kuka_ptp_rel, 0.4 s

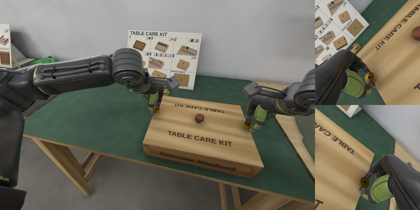R joints 98 56 -79 121 -111 87 -116, 465 -205 96, 0 0 -100, 100 -1 0, 12, tips 16 28 124, 15 65 125, 7 45 62, -10 43 56, -22 42 51. L joints 101 43 -83 118 71 -82 63, 468 110 99, 1 0 -100, -98 21 0, 11, tips 14 -29 124, 15 -65 125, 7 -45 63, -10 -43 56, -22 -42 51. Torso joints 235. Base. Camera 105 19 416, 76 18 -63, 22 -97 0

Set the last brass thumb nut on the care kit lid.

R: PTP_REL {A1 -0.19, A2 -0.10, A3 -0.12, A4 0.00, A5 -0.26, A6 -0.14, A7 0.13}
R: GRIP(0.0)
L: PTP_REL {A1 -0.05, A2 0.15, A3 0.01, A4 0.25, A5 -0.04, A6 -0.02, A7 0.10}
L: GRIP(0.0)
